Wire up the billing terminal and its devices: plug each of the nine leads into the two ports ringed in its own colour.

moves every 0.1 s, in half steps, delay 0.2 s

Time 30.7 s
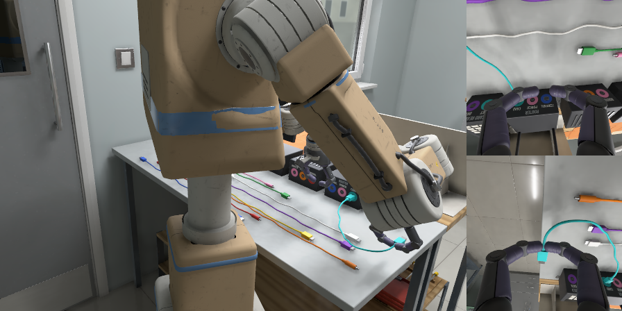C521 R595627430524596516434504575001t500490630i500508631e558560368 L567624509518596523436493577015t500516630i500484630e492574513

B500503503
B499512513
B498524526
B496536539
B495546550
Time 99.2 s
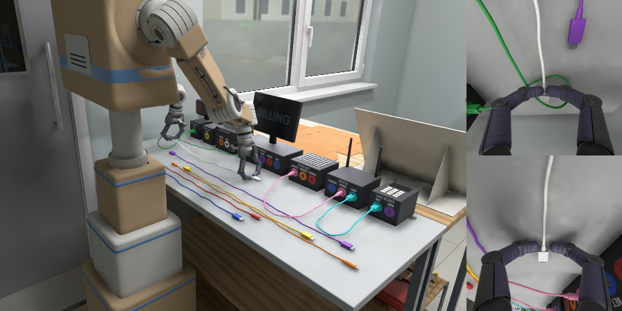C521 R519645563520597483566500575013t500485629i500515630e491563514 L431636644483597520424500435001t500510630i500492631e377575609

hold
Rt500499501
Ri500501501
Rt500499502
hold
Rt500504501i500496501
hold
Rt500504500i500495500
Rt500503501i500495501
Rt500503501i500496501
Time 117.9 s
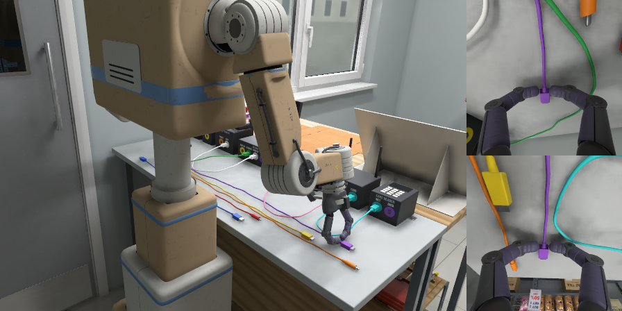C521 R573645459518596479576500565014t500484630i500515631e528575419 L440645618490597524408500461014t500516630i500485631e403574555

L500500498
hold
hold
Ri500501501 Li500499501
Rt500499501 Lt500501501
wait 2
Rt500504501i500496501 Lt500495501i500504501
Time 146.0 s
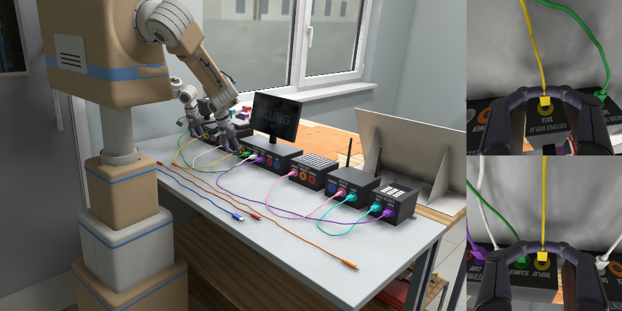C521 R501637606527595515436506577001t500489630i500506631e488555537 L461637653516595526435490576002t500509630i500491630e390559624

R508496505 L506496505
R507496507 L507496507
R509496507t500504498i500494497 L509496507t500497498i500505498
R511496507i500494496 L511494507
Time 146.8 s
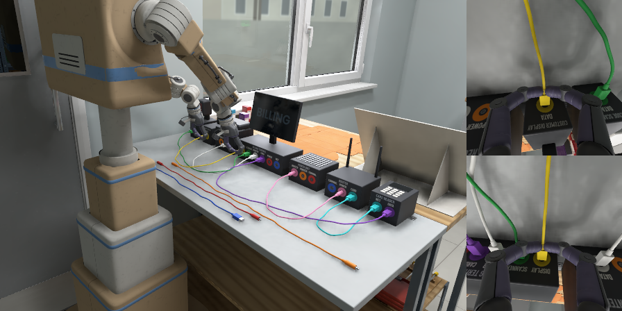C521 R504637608527595515436506577001t500489630i500506631e487552541 L463637655516595526436490576001t500509629i500491630e395555624

hold
hold
hold
hold
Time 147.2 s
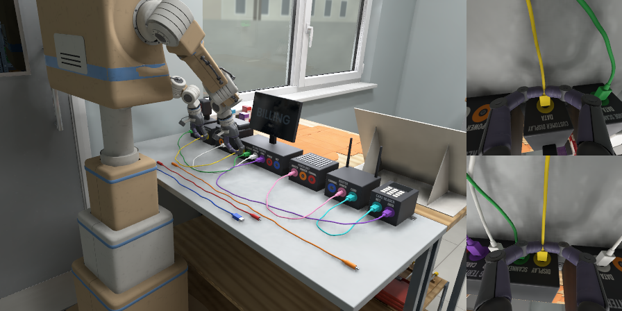C521 R504637607527595515436506577001t500489630i500506631e488553539 L463637655516595526436490576001t500509630i500491630e393557624

R500496498 L504494502
R504494502 L508492505
R508494505t500505497i500492495 L511492507
R511494507i500493496 L515492509
R515494509i500492495 L517490512
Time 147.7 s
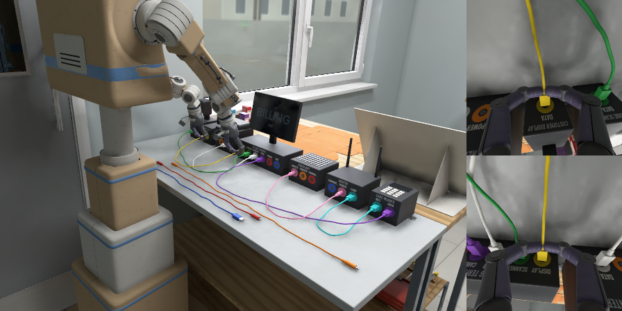C521 R504637607527595515436506576001t500489630i500506631e487552540 L463637655515595526436490576001t500509630i500491630e395556624

R515494511t500506497i500491495 L521490514
R515494511502500498500
Ri500491495 L515492509
hold
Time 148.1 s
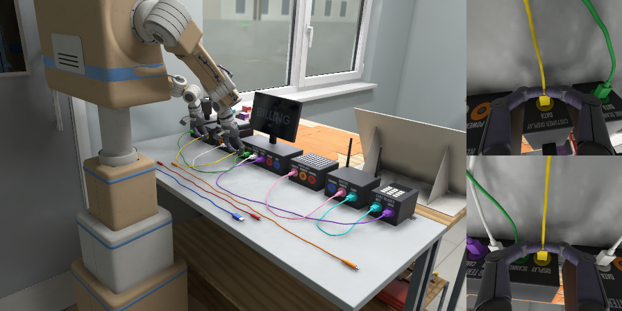C521 R504637608527595515435506576001t500489630i500506631e486551542 L464637655515595526436489576001t500509629i500491630e397554624

hold
R510494505t500505497i500492495 L508494505
R502494500t500505498i500492496 L500494498t500497498i500506497
R496496496i500493496 L495494493
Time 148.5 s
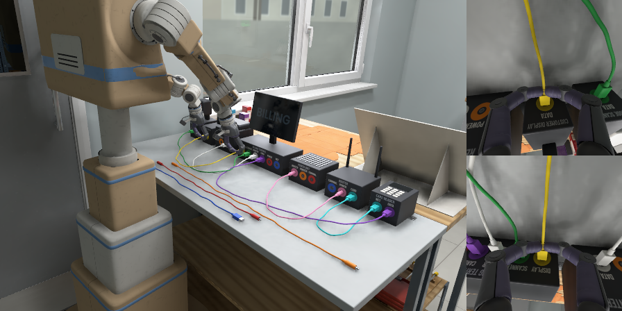C521 R504637608527595515436506576001t500489630i500507631e487552541 L464637655515595526436490576001t500509629i500491630e397554624

R495496493t500504498 L493496493t500497498i500505497
R495496491i500494497 L493496493t500497499i500505498
L493496493t500498499i500503498
Rt500503499i500496498
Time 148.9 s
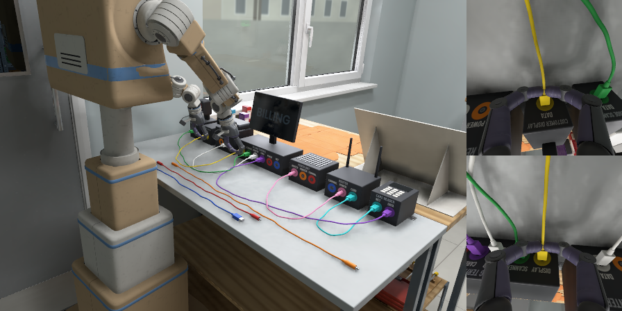C521 R504636607527595515436506576001t500489630i500507631e488554538 L463636655516595526436490576001t500509630i500491630e393557625

Ri500495497
R496496496 Li500503499
R496496496t500501499i500498498 L496496496t500500499i500501499
R495492493t500498499i500504499 L494492495t500504500i500497500
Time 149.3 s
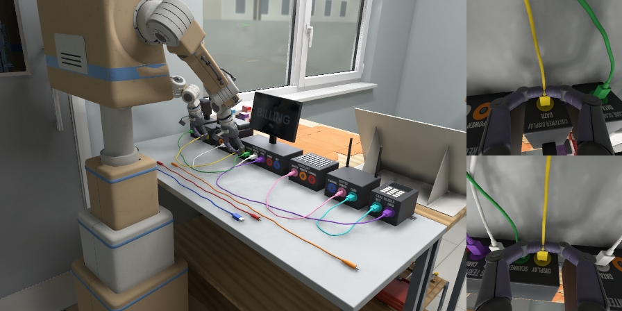C521 R504636607527595515436506576001t500489630i500507631e488554538 L463636655516595526436490576001t500509630i500491630e393557625

R491474485500502500500t500495499i500508499 L489476489500498500500t500506500i500494500
R490456473500508502500t500495500i500508500 L480458482500492498500
R500448440500520502500 L458446472500478498500
R510450409502532502500 L437448468500462498500
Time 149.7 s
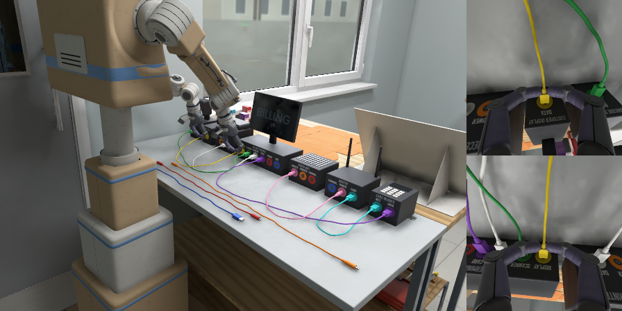C521 R502632604527595515438506578011t500485630i500513630e490556535 L461632653516595526434490574011t500515630i500487630e388560624

R524462388502542500500 L425462469498450498500
R535480379502546500500e443564422 L420480473498446498500
R538492375500548500500e433558419 L422490473498444498500
R536496375500550500500 L426496475498444498500
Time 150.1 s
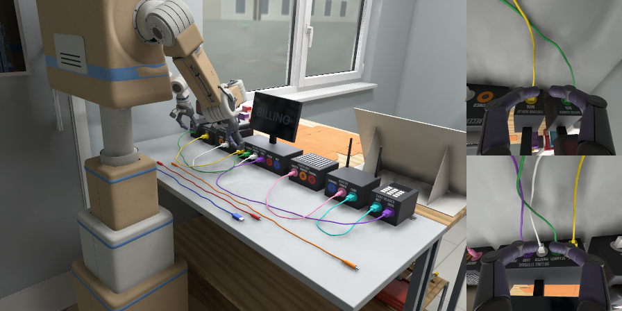C521 R507624582529595509462502592015t500484630i500515631e483569518 L446624646509595530413493548013t500515630i500485630e376570616

R536498375500552500500 L428498475500444498500
R535500379500550502500 L430498475500446498500
R536500377500552502500 L428500475498446496500
R534500377500552500500 L430502475498448496500
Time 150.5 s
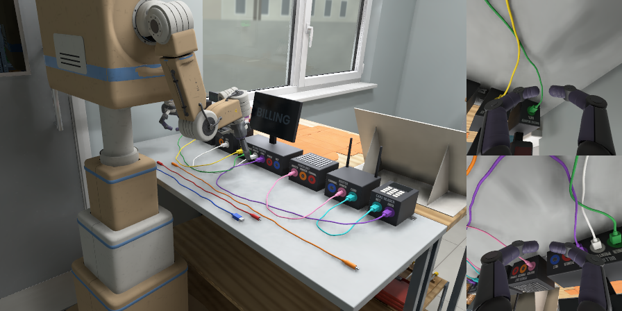C521 R517624552528596498503501600015t500484630i500515631e470576503 L428623641497595530400496503013t500515630i500485630e366575609

R533502379500550500500 L428502477498448498500
R536504377502550500500e479504468 L426504477498446498500
R536506377502548500500 L424506475500446498500
R533508381500544500500 L422508475500448498500
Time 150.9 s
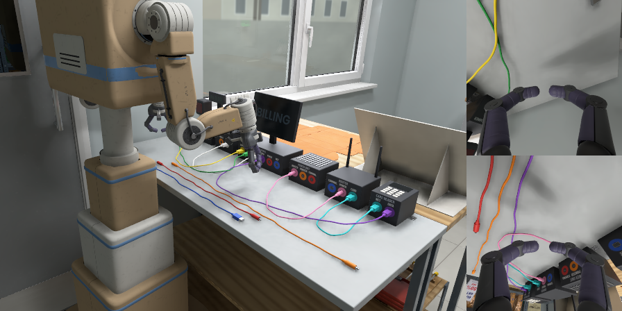C521 R525625525525596489540500592015t500484630i500515631e463578494 L412625635489596526407499464013t500515630i500485630e355577604

R533510385500540500500 L422512475498450498500
R532510394500536500500 L426514477498454498500
R523508422500526500500 L441510483500466498500
R515506445500516500500 L457508486500476498500
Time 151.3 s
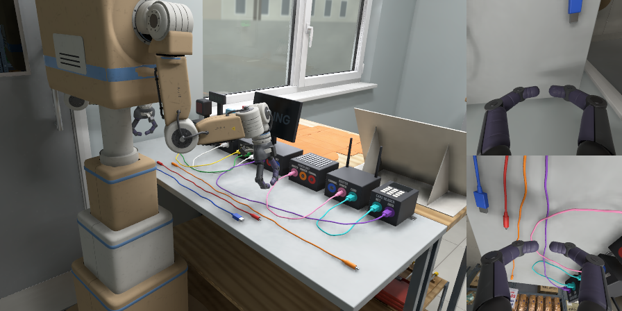C521 R531628503521597484562500578015t500484630i500515631e463578488 L397627631483596520424500436013t500515630i500485630e343577599

R507502470500508500500 L473506491500486500500
R488492503500498498500 L496496498500500498500 B500500500
L494498497
hold
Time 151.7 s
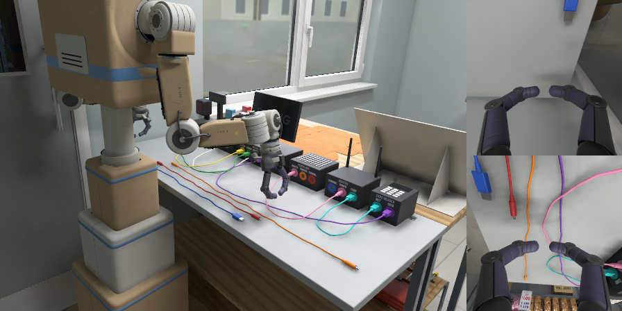C521 R533629497520597483567499574015t500484630i500515631e463578487 L395628630483597519429501430013t500515630i500485630e339576598

R496496498500500500500
hold
L498498500
L506498503
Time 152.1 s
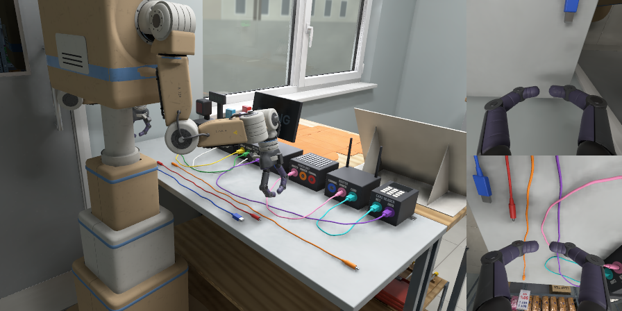C521 R533629497519597483567500574015t500484630i500515631e462578487 L395628630483597519429501430013t500515630i500485630e339576598

L512498505
L515498507
hold
hold
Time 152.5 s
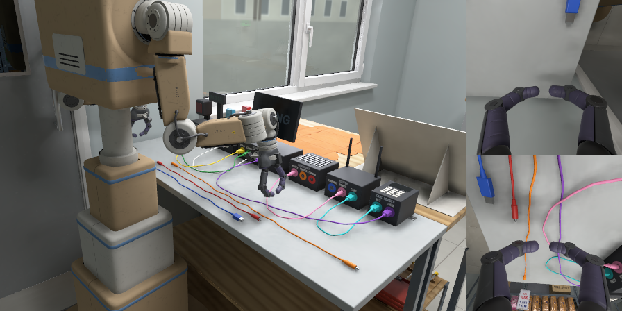C521 R532628497520597483567499575015t500484630i500515631e463578486 L396628630483597519429501430013t500515630i500485630e343577599

hold
hold
hold
B500494498
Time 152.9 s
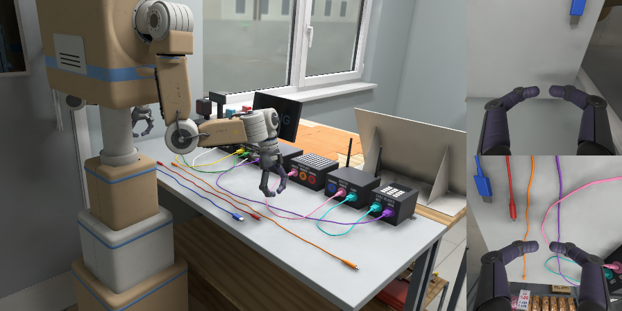C521 R533629497520597483567500574015t500484630i500515631e463578487 L397628630483597519429501430013t500515630i500485630e343577599

B500483495
B500470492
B500460490
B500452487
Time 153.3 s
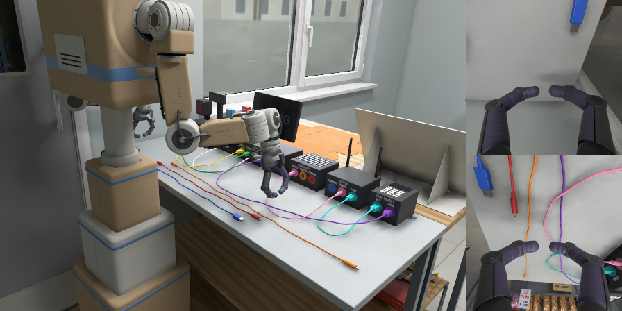C521 R537628491520596482568500574015t500484630i500515631e468578481 L403628626483597519428501431013t500515630i500485630e349577595

B500446485
B500441484
B500440484
B500443485
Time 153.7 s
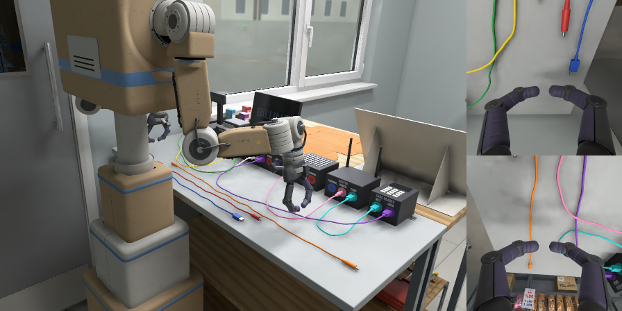C521 R552628469519597482571500571015t500484630i500515631e482578462 L424628610484597520425501434013t500515630i500485630e368577581

B499447486
B499456488
B500463490
B500475493
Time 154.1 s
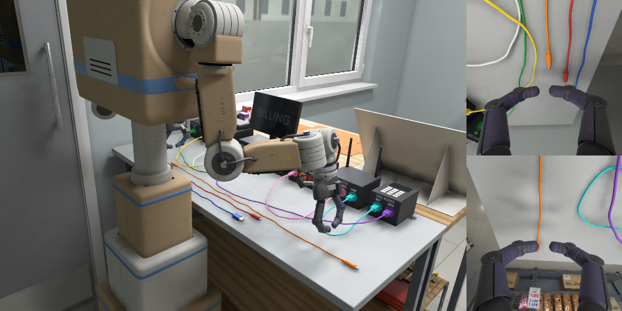C521 R566629446518597481574500567015t500484630i500515631e495578443 L444627592484597521422501437013t500515630i500485630e387577567

B500487496
hold
hold
hold
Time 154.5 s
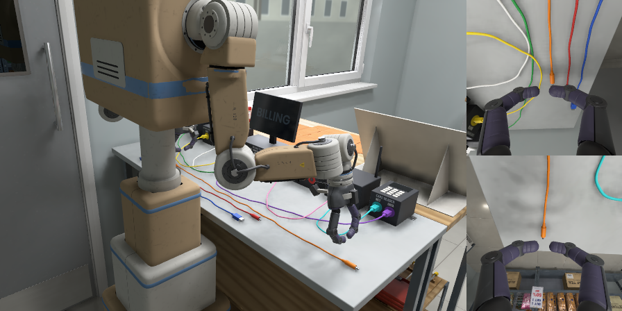C521 R569629440517597481575500566015t500484630i500515631e498578437 L449628587485597521421501438013t500515630i500485630e392577562

hold
hold
hold
hold
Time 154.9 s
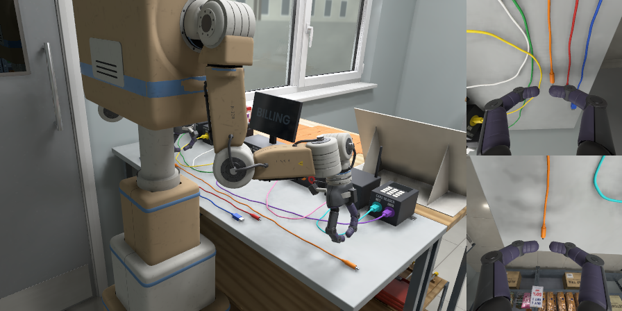C521 R569629439517597481575500566015t500484630i500515631e499578437 L450628587485597521421501438013t500515630i500485630e392577562

hold
R498502500 L498502500
R498506500 L498506500
R498504500 L498504500
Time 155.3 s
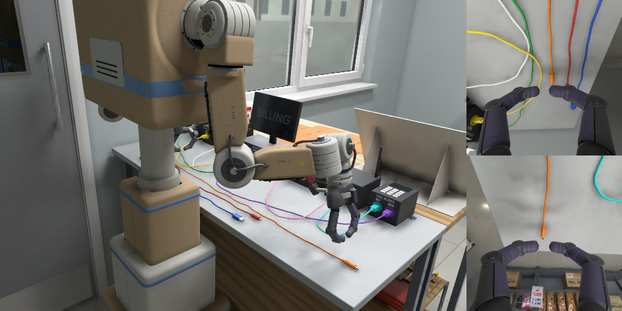C521 R569629440517597481575500566015t500484630i500515631e499578436 L450628587485597521421501438013t500515630i500485630e392577562

hold
hold
R498516498500502500500 L486518497500496500500
R500536498 L474538494500490500500
